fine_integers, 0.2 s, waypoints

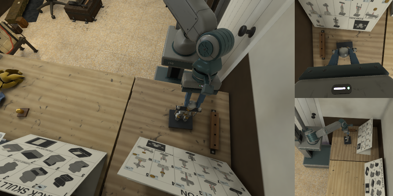R 538 35 1054, 34 3 -94, 10 -99 0, 33. Base. Camera 760 -78 1526, -40 -11 -91, -21 98 -2
53751,3456,105381,-30735,-1577,-5383,3268,0,0,0

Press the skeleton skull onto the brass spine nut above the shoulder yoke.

53756,3455,104731,-30732,-1577,-5391,0,-8,-7,2
